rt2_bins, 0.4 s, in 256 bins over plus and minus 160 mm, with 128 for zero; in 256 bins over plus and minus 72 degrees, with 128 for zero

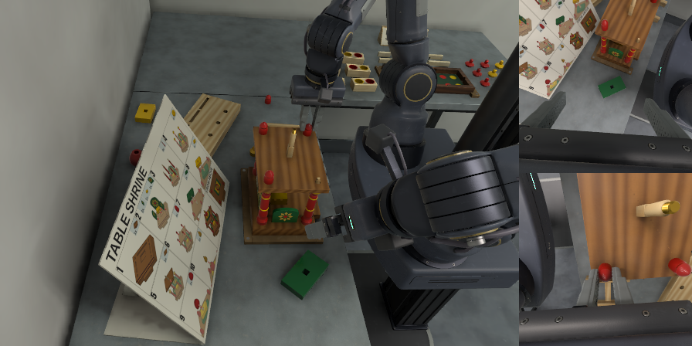R 313 -98 1002, 0 0 -100, 100 0 0, 18. L 333 274 1125, 17 -50 -85, -95 -31 0, 110. Base. Camera 532 621 1587, -11 -69 -72, -99 6 10

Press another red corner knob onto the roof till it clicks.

0 127 128 119 128 128 128 255 127 128 128 128 128 128 0 128 128 128
